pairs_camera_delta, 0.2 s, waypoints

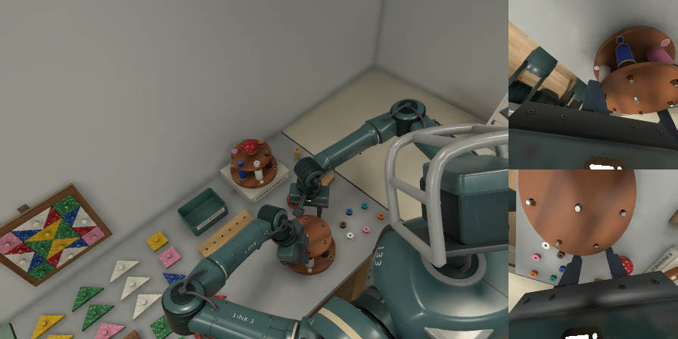R 170 133 1160, 13 61 78, -97 -8 23, 44. L 141 253 1069, 46 63 62, 21 -76 62, 0. Base. Camera 1089, -12 -63 -77

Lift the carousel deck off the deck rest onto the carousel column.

R: position x=-1 y=+11 z=+2 rotation rx=-1.1 ry=-0.5 rz=+0.5 grip=-1 | L: position x=+3 y=+0 z=+8 rotation rx=+1.1 ry=-0.3 rz=-0.7 grip=+1 | base forward=+0 left=+0 turn_left=+0.0
